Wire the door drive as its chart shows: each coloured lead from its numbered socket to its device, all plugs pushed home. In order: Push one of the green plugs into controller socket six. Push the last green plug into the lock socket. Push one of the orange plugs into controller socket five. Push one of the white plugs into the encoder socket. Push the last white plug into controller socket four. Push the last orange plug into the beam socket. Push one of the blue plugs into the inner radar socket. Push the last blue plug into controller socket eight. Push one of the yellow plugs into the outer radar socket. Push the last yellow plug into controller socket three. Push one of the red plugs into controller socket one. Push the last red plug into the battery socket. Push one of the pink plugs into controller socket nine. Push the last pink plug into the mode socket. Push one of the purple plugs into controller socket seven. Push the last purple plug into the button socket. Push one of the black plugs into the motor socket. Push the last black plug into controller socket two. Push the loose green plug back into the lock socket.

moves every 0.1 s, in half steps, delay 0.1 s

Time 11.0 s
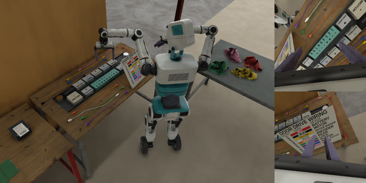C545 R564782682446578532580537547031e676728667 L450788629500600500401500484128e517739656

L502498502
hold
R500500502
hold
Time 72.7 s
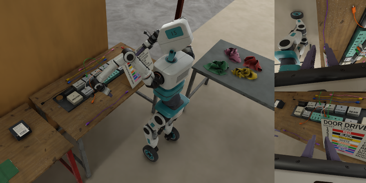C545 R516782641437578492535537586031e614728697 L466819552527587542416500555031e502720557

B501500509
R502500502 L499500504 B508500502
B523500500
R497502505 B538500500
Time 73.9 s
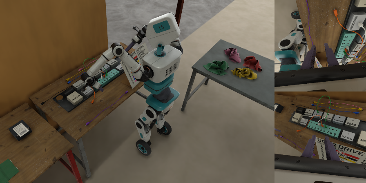C545 R496782659437578492534537586031e593728716 L446818571528586542417500555031e481720576

L497500505 B500500467
R499502504 L499500504 B501500459
L500500502 B500500451
B499500443
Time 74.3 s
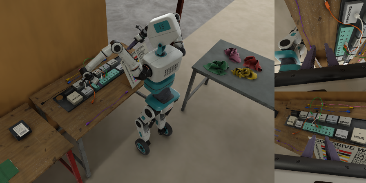C545 R502782669437578499545537581031e606728714 L442819588533586538424500565031e478720588

R502498500 B499500436
B500500431
R500500502 L500500502 B500500427
B499500424
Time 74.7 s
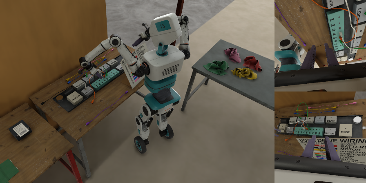C545 R517782684438577512561537570031e628728706 L440819617540586530439500579031e476720610

B499500422
B499500421
B499500421
B499500423
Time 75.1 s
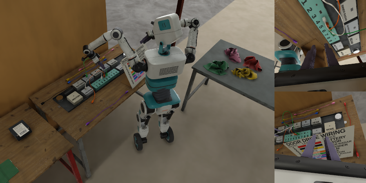C545 R537782697443577527576537554031e650728691 L446819651546586520460501592031e479720635

B499500426
B499500430
B499500435
B499500442
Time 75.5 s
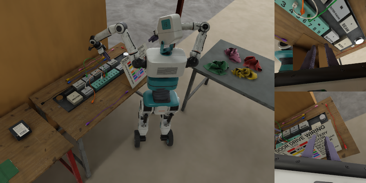C545 R557782704450577539586537536031e666728674 L458819678549586509481501598031e487720656

B499500449
B499500457
R498500498 L498500498 B500500465
B500500474
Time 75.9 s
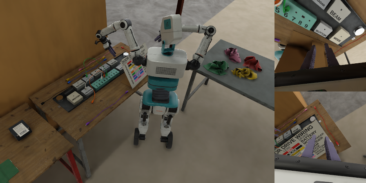C545 R570782706456577545590537524031e673728661 L469819694550587502494500600031e494720668

B500500484
R498500500 L498500498
hold
hold
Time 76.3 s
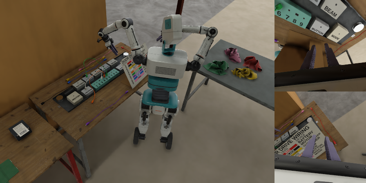C545 R572782706457578546590537521031e675728659 L471819697550586501497500600031e495720670

hold
hold
L505488485491502506500
L508476466480504512508
L512472435467504521500
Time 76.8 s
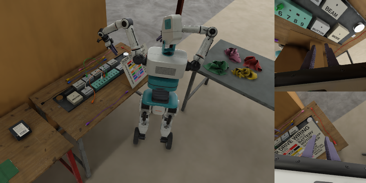C545 R572782706457578546590537521031e674728659 L471817694548588497498505600031e501719671

L508474403455500529500e592490521
L493474381451490530500
L479474372455478529500
L465476372460468526500e526512517
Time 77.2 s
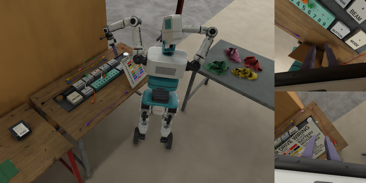C545 R572782706457578546590537521031e675728659 L472811672530590470489535593039e518718676

L456476376467462521500e488512512
L446478380472460516500e459512510
L441482385476458515500e438514508
L438488392480458514500e423516503
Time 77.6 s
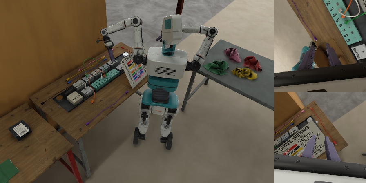C545 R572782706457578546590537521031e675728659 L462806646528586458458550576039e510720677

L437492394482458514500e413520494
L435498394482458514500e406526486
L431504395482460514500e402532480
L429514398481462516500e403538474
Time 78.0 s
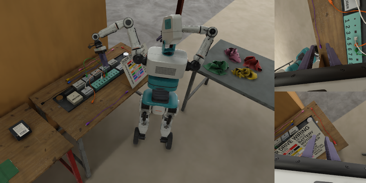C545 R572782706457577546590537521031e675728659 L448804623534584457432553551039e490726674

L430524400481462520500
L432540403482464524500
L433554409481464528500
L438572420479464530500
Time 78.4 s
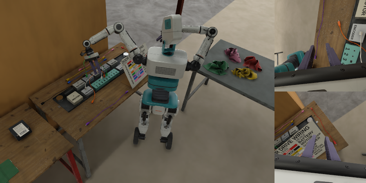C545 R572782706457577546590537521031e675728659 L433811602534583456414547522039e471736667

L443588436480464534500e443560480
L452602454479466537500e457556490
L462610471478468535500
L473614487480470532500
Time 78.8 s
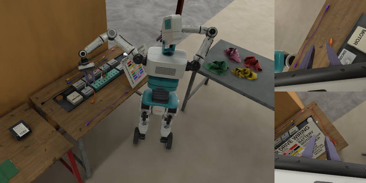C545 R572782706457577546590537521031e675728659 L422830589526583451404525491039e460750664

L481614498481474530500
L490602500485478525500
L498584498489484518500
L502560489496492511500
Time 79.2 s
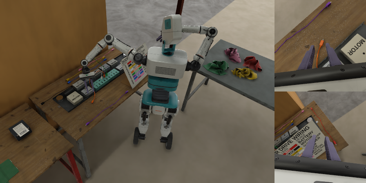C545 R572782706457578546590537521031e675728659 L419853588520581445405503470039e456762666

L506538480
L506518487
L502506498
hold
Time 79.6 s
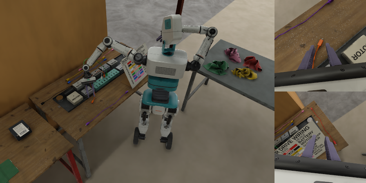C545 R572782706457578546590537521031e675728659 L420860586518581444405500468039e455764664

hold
L505516483500516500500
L510530468500530500500
L510532469500528500500
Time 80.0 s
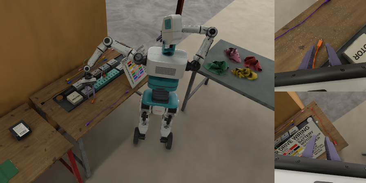C545 R572782706457578546590537521031e675728659 L421864582512581443402500479039e455764664

L506528478500522500500
L504526487500514500500
L503520493500508500500
L501510496
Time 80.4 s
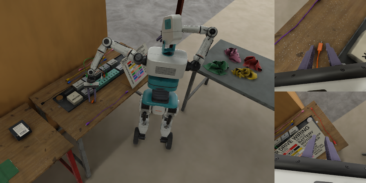C545 R572782706457578546590537521031e675728659 L422869579505581442400500491039e454765662

hold
L500502498
L500502500500500500461
hold
hold
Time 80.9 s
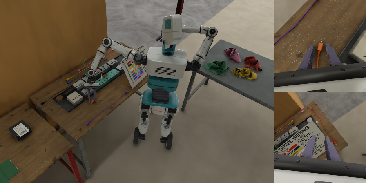C545 R572782706457578546590537521031e675728659 L422869579505581442400500491036e454765662

hold
hold
hold
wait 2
L498474498
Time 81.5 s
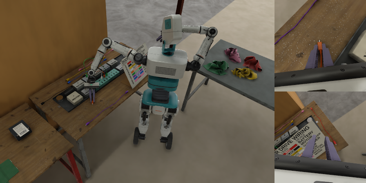C545 R572782706457578546590537521031e675728659 L422869579505581442400500491014e454765662

L496442499
L494414503500502498500e520450510
L491396506501502494500
L490388514502500491500
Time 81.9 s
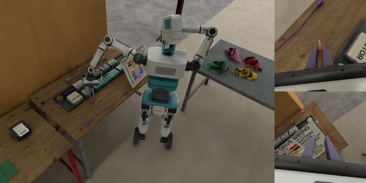C545 R572782706457578546590537521031e675728659 L421855579505581442400501492014e458755664

L490388524506498491500
L499394539510494490500
L508402553517492491500
L520414572523490492500e536444499
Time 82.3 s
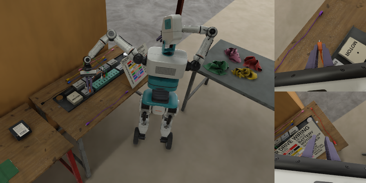C545 R572782706457578546590537521031e675728659 L420831586512584448401508490014e465744667

L529424588531490492500
L536434601533490494500
L540446612536490495500
L544462622536492497500e558450503
